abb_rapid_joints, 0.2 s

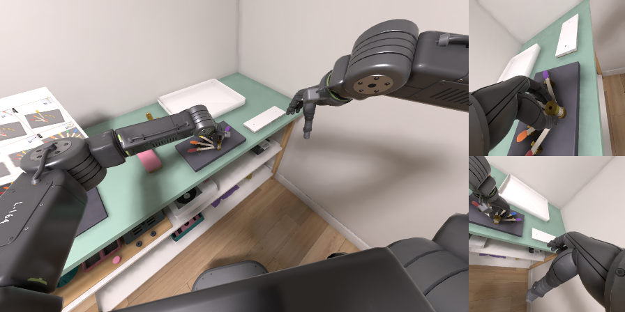R joints 144 71 -120 135 83 -76 64, 421 -239 1074, 0 0 -100, 100 0 0, 81, tips 13 -10 103, 18 89 104, 3 90 105, -11 90 102, -24 88 86. L joints 81 18 -90 87 51 -64 58, 584 -30 879, 0 0 -100, -94 34 0, 30, tips 12 -17 105, 20 -60 105, 6 -60 105, -8 -34 56, -18 -33 50. Torso joints 668. Base. Camera 129 -16 1334, 62 -12 -77, -18 -98 0
T_ROB_R: MoveAbsJ [143.8,70.5,-120.5,135.2,83.4,-75.8,64.0], vmax, fine, tool0;
T_ROB_R: g_MoveTo 80.6;
T_ROB_R: Set_thumb [12.5,-10.4,103.3];
T_ROB_R: Set_index [17.7,89.0,104.3];
T_ROB_R: Set_middle [3.3,89.6,105.3];
T_ROB_R: Set_ring [-10.5,89.9,102.2];
T_ROB_R: Set_little [-23.7,87.8,85.8];
T_ROB_L: MoveAbsJ [80.6,18.0,-90.2,87.2,50.6,-64.1,57.7], vmax, fine, tool0;
T_ROB_L: g_MoveTo 30.4;
T_ROB_L: Set_thumb [12.4,-17.5,105.0];
T_ROB_L: Set_index [19.6,-60.5,105.4];
T_ROB_L: Set_middle [5.8,-60.5,105.2];
T_ROB_L: Set_ring [-8.3,-33.9,55.5];
T_ROB_L: Set_little [-18.0,-32.7,50.0];
Set_torso [668.5];
Set_base [0.0,0.0,0.0];

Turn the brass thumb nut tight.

T_ROB_L: MoveAbsJ [80.7,17.8,-90.3,87.3,50.6,-64.4,57.8], vmax, fine, tool0;
T_ROB_L: g_MoveTo 29.4;
T_ROB_L: Set_thumb [12.4,-18.5,104.0];
T_ROB_L: Set_index [19.6,-60.4,105.4];
T_ROB_L: Set_middle [6.1,-60.5,105.2];
T_ROB_L: Set_ring [-8.3,-33.9,55.4];
T_ROB_L: Set_little [-17.8,-32.8,50.1];
Set_base [0.1,0.1,0.0];
